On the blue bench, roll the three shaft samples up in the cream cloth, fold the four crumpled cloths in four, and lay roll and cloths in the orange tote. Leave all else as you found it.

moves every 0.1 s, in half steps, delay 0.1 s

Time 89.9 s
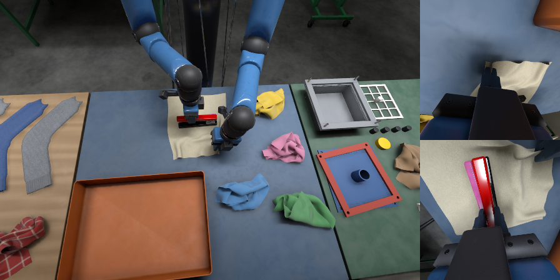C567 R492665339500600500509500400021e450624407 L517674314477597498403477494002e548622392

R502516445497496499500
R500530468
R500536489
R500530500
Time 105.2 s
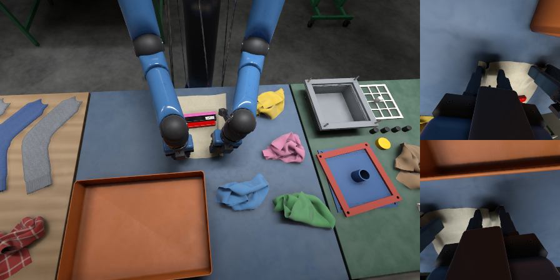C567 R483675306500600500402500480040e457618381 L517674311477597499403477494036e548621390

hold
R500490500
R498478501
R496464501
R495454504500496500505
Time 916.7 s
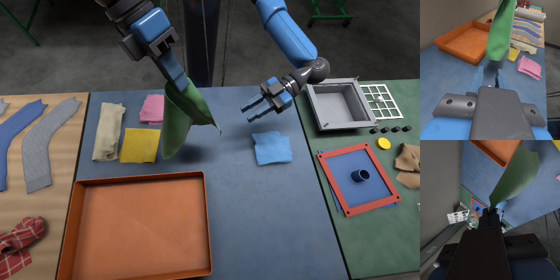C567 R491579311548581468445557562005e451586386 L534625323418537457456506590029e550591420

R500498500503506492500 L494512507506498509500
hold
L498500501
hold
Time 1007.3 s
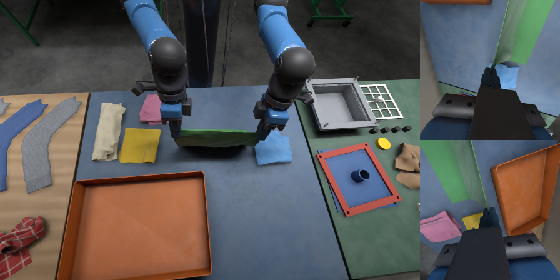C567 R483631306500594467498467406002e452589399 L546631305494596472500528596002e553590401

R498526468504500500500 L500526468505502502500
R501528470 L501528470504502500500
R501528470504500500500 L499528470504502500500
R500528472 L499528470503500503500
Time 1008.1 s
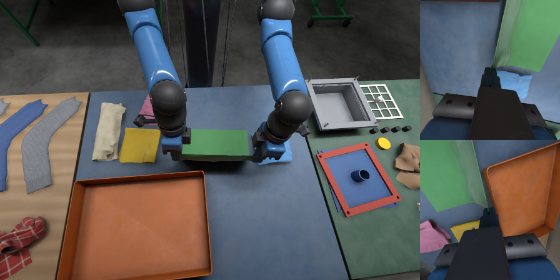C567 R483644293500596473498473404002e456585385 L546644292491597479501521598002e553586385

R499524475502500499500 L500526474505500502500
R498520479502500499500 L501520480
R500514485503500501500 L499514487
R501508491 L499508492502502499500
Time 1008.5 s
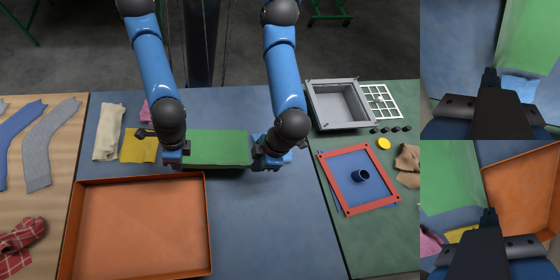C567 R483650287499597475498475403002e458582377 L546650286490598482501518598002e553583376

R499504496 L500504496
L499500498500500500500
L500498500
hold
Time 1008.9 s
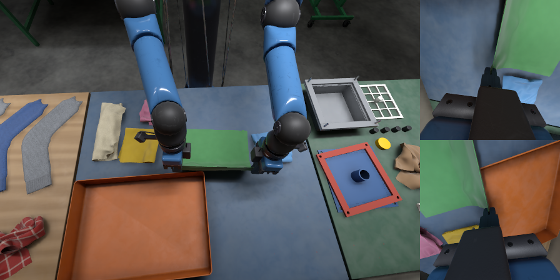C567 R483650286499597475498475403002e458581376 L546650285490598482501518598002e553583375

hold
hold
R500498506 L500498506
R501498513 L501498513499500503500
R501498519497500499500 L501498519497500503500
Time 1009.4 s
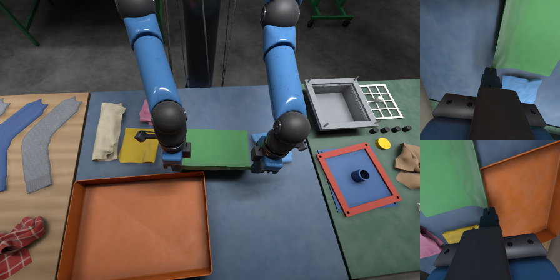C567 R483650287499597475498475403002e458582376 L546650286490598482501518598002e553583375

R500496526496500500500 L500496526495502504500
R501494534494500500500 L501494534493502505500
R500494539494500500500 L501494540491500506500
R499494541494500500500 L501496540491500504500
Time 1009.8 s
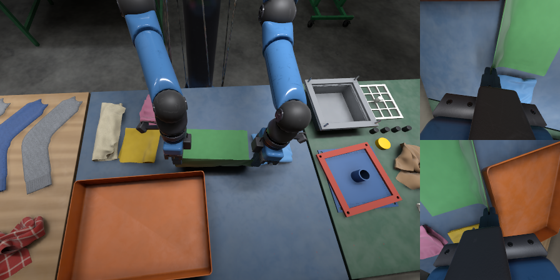C567 R483649294499596471498471404002e456586386 L546649293486596477501523597002e554587387

R499496539491500499500 L500498539488502503500
R500502537489500500500 L500500537486502501500
R500504537487500501500 L502502538486500501500
R500508537487498501500 L501508536483500500500
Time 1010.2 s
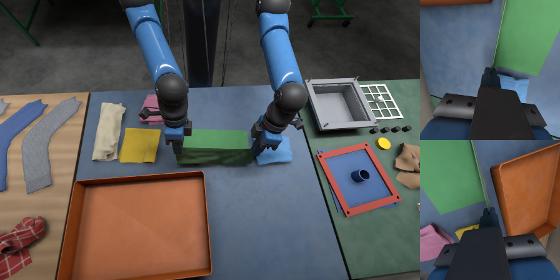C567 R483649302499594465498465406002e453588395 L546649301484594469502532595002e554589397

R501512536487498501500 L501512534483500500500
R499514535486500501500 L501514534483500500500
R499516535485500500500 L501516534483500500500
R500518532487500499500 L501520534483500500500
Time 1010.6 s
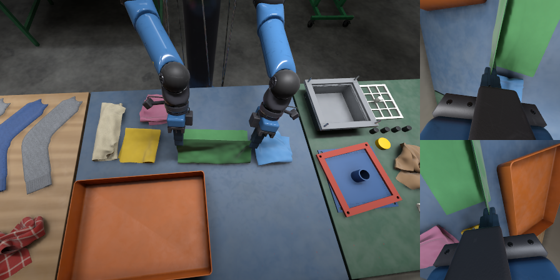C567 R483652309499589455499455411002e449590406 L547652308484589457501543590002e553591411

R499520530487500499500 L502520532483500500500
R499524530487500501500 L501522530485500500500
R501526530487500501500 L501524530485500500500
R501524530487500501500 L501526530485500500500
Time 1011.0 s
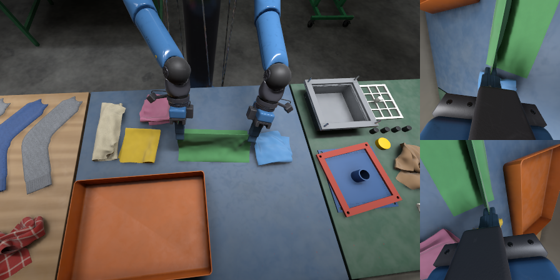C567 R483656316499585447499447415002e445591415 L547656315483583447501554584002e553590423

R499524530487500501500 L501526530485500500500
R499526529489500500500 L500526528487498499500
R500530526489500500500 L500528526487498501500
R501530523489500500500 L499530524487500501500
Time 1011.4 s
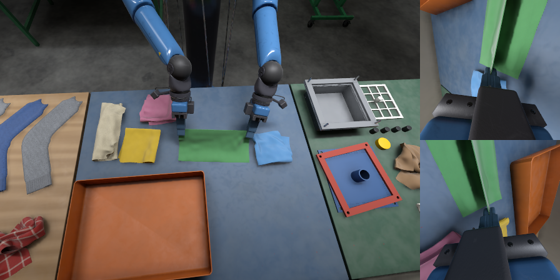C567 R483662323499580440499440420002e441591420 L547662321484577439501562578002e552589431

R498530522489500500500 L501530523487502501500
R499526520491500499500 L501526519489502500500
R500522515491500499500 L502522516491500499500
R500518511494500500500 L501516513494498500500
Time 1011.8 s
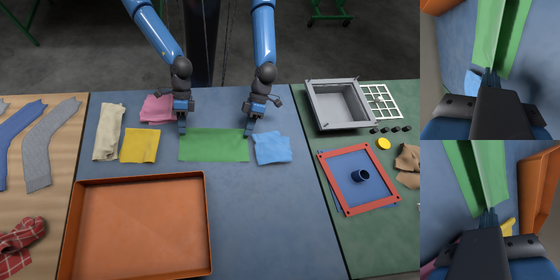C567 R483668327499575434499434425002e439590422 L547669326483572432502569573002e552588435

R499514509 L501512508496498500500
R500506504498500501500
hold
hold
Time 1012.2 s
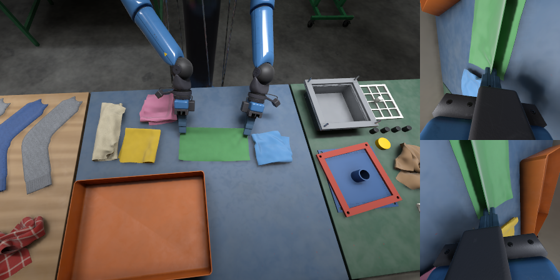C567 R483671329499573432499432427002e438590422 L547671327484570430501571571002e552588436

hold
R497502499 L500502500
R499504498500500500510 L500504500498500501510
L499502498
R499498498500500500518 L500498496500500500518
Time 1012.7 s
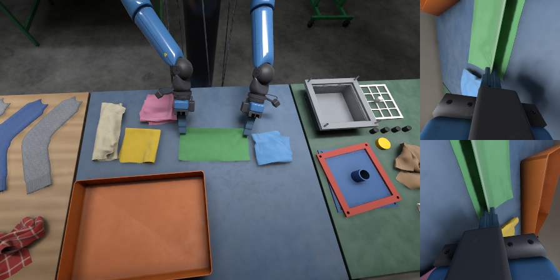C567 R483671328499573432499432427002e439590422 L547671327484570430501571570002e552588436

R498494494 L500494496
R500492494 L500492496502500499500
R501494502 L501494504506500500500
R501496513 L503496512511502500500
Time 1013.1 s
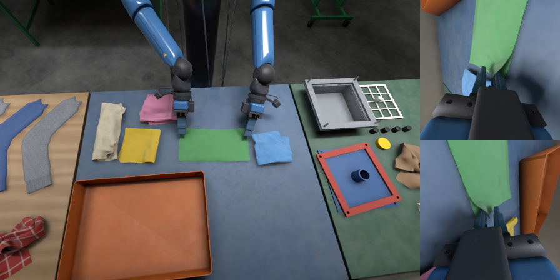C567 R483670327499573432499432427020e439590422 L547670326484570430501571571020e552588436

R500496522 L504496520515502500500
R500494528 L506494526517500500500
R501490530 L507492529520498501500
R500490528 L507490529522500500500
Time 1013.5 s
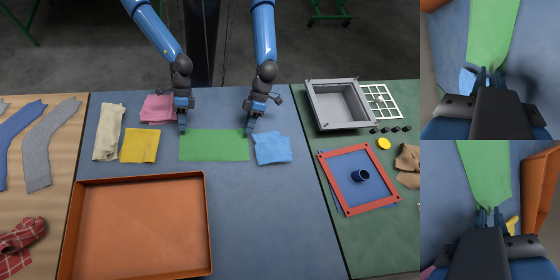C567 R483669332499573432499432427020e436590424 L548669330484577438502563578020e551588437

R500494517 L505494517513500499500
hold
hold
hold
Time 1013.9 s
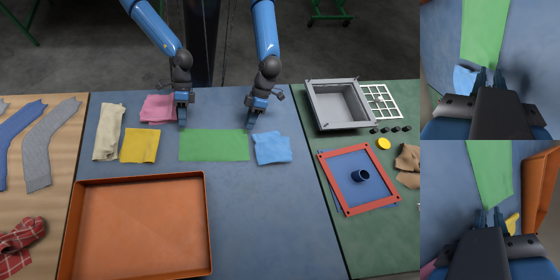C567 R483668336499573432499432427020e433589426 L549668334484582446501555583020e550587439

R500498500502502499500 L500496500502500499500
R500496500503504497504 L500492500502500499503
R501492497507506495500 L500488500502500499500
R501490497511510496509 L502484499504500500505
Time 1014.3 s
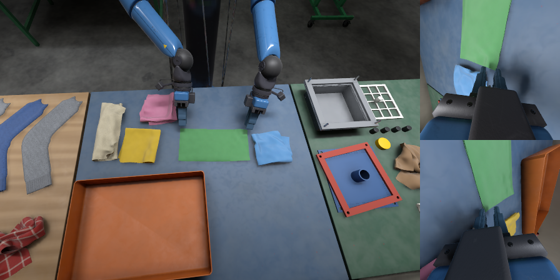C567 R483668335499574433497433426020e433589426 L549667334484583446501554584020e550587439

R503486497515512494500 L504480499504500500500
R503484497519514493506 L506476498506500498507
R502482495522518489500 L506472498507498497500
R504480494525520488506 L506468498508498499504
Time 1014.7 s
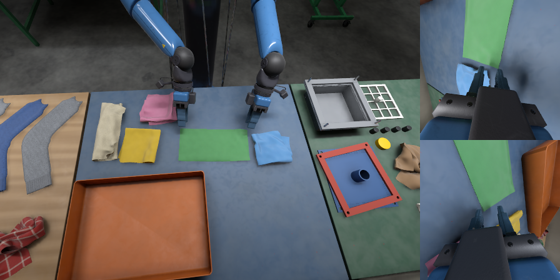C567 R484665335497581441488441420035e435590425 L550663334485585449502551586028e550587439

R509482494523524488500 L510470494508498499500
R512484493522526489506 L516474487508498499500
R518490491518528491500 L520480481510496498500
R523494487514532492506 L522484478509496496505
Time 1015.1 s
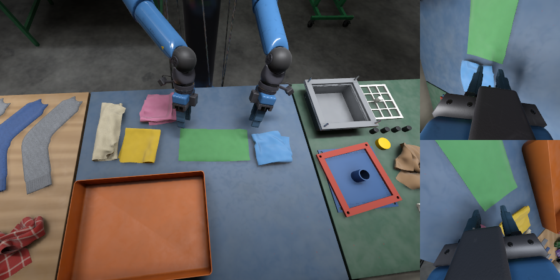C567 R486661333496591458466460415047e442591419 L553656332487588455500545589032e550588435

R525498488513532495500 L523486478509496496500
R525498488512532493505 L524486480509496496503
R525498488512534493500 L524486480507496497500
R527498487510534494505 L523486478507496497500
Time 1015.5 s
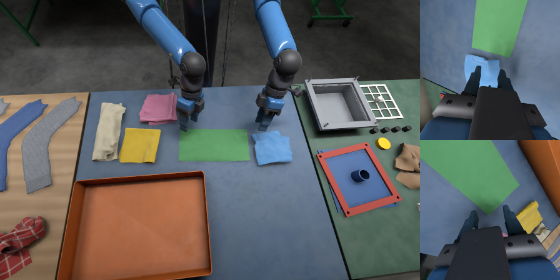C567 R491660331492594468446469422058e447591412 L557654328490591460499540592040e551589430

R527498487510532494500 L523486478509496496500
R527498487512532493506 L523486478509496496505
R527498487512534493500 L523486478507496497500
R529498486510534494505 L523486478507496497503
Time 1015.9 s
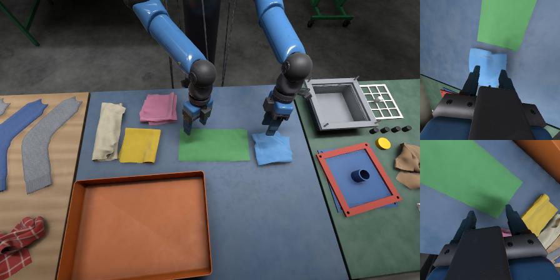C567 R496660328490597478427478436069e454590403 L562651323494594466497534594045e552590422

R527498487510532494500 L524486480509496496500
R528498489510532494505 L524486480509494496500
R528498489510532494500 L522486478509494496500
R530500488510534494503 L521490477510496498505
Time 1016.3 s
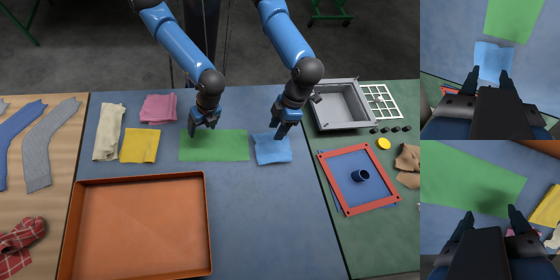C567 R503660325490599489412486455079e461587394 L568648318497596472494528596048e553591413

R531508486510534492500 L520492475510496498500
R531516486507532491500 L519496471510496498503
R533528485504534490500 L516498470510496498500
R533536485503532490500 L517498472510496498500
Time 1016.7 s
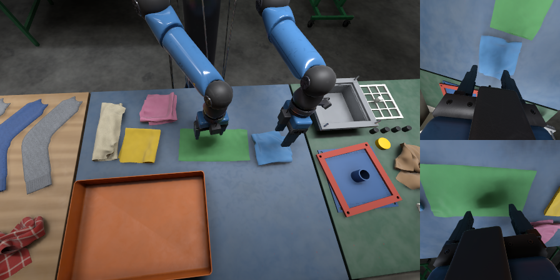C567 R509662322494600498403494478082e466584386 L572646313499598479491521597056e555590403

R525540488501526493500 L514498475510496498500
R519540493500518496500 L511498478508496499504
R509536496499510496500 L508498482506498500500
R504530499 L507498486504498499500
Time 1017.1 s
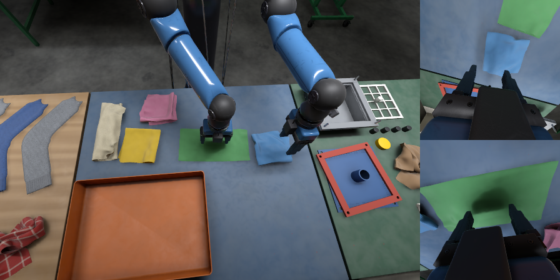C567 R515672319499600500400499499082e473578377 L575646306501599487488513598060e558588391

R500522500 L507500491504498499500
R498512501 L504498494
R500506500
hold
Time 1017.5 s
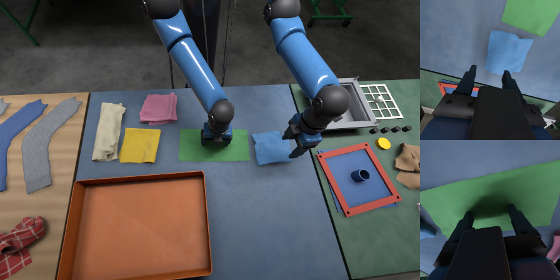C567 R515675319500600500400500500082e474577375 L576646304501599489488511599060e559587389

hold
R498504501
hold
hold
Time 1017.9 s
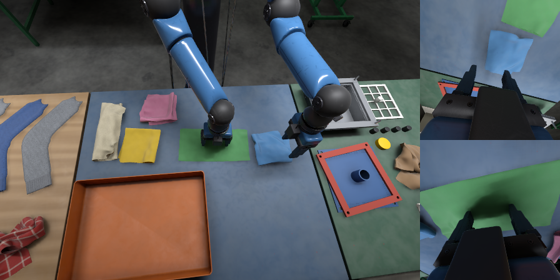C567 R515675319500600499400500500082e474577375 L576646305501599489488511599060e558587389

R498504501500500500491
hold
hold
hold
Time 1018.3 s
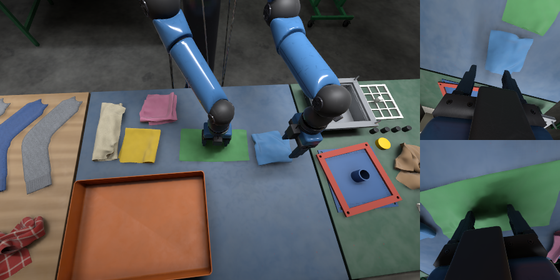C567 R515675319500600499400500500073e474577375 L576646305501599489488511599060e559587389

R499504503500498500495
R503504501
R505504502500500500494
R505504502
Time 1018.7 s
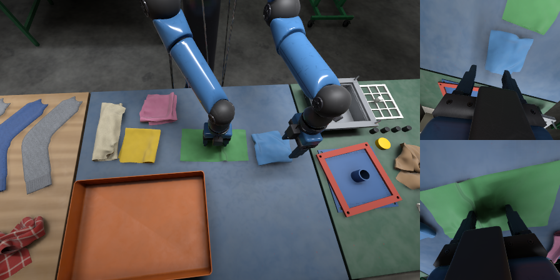C567 R516675319500600499400500500062e475576375 L576646304501599489488511599060e559587389

R505504502500500500493
R507504501
R507504501
hold
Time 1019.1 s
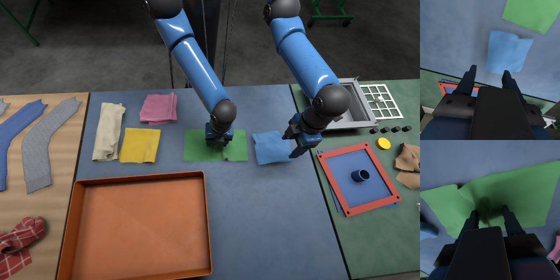C567 R517675319500600499400500500055e476576374 L576646304501599489488511599060e558587389

hold
hold
R501504502502500499495
hold
hold
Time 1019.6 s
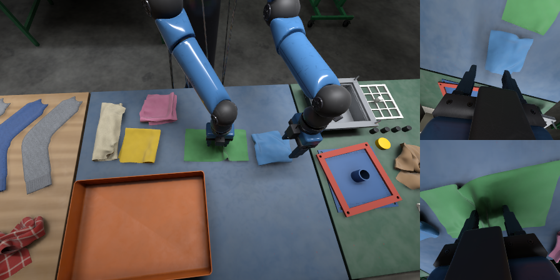C567 R518675319500600500400500500052e476575373 L576646304501599489488511599060e559587389

R499504503
hold
hold
R499504503500500500493
hold
